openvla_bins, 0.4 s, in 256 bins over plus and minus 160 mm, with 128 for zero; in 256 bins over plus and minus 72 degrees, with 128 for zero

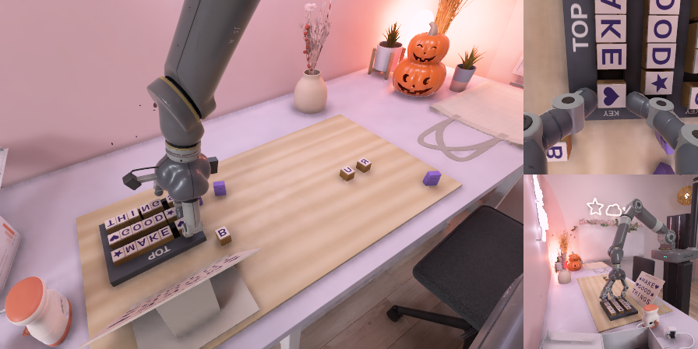R -166 98 594, -16 78 61, -47 -60 64, 27, tips 0 -25 176, 30 107 169, 0 25 178, -30 108 169. Base. Camera 510, -5 -75 -66

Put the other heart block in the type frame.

128 128 128 128 128 128 56 128 126 128 128 128 129 128 129 128 128 128 128 128 128 128
